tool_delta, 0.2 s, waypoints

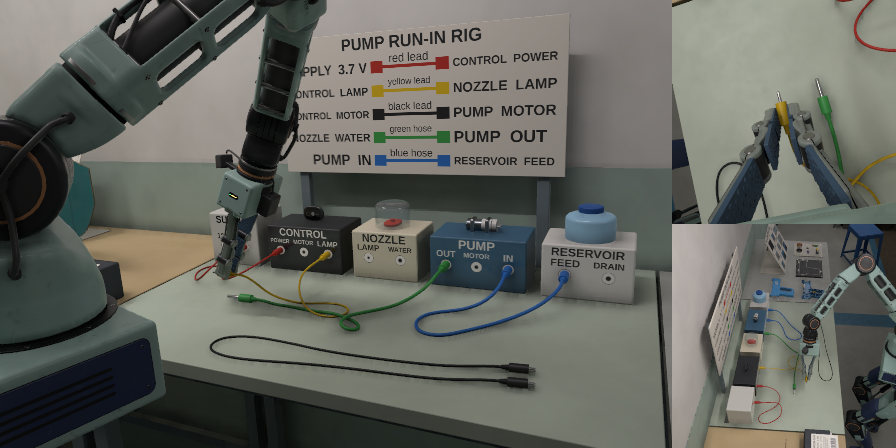R -212 322 1012, -38 91 19, 45 0 89, 11. Base. Camera 416, -2 25 97, 100 6 0

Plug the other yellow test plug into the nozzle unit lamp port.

R480517483486500530489 B500500500
